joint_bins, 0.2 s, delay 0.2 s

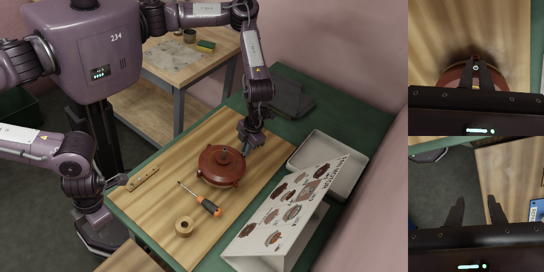R joints 114 55 -122 110 -74 9 53, 450 -269 174, 0 0 -100, 100 0 0, 39. L joints 104 49 -127 92 -63 9 26, 501 304 94, -1 -1 -100, 96 -27 -1, 9. Torso joints 815. Base. Camera 865 -371 924, -45 53 -72, 70 71 8

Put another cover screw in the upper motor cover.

127 128 128 128 129 127 128 90 123 128 131 126 129 126 127 1 130 128 128 128
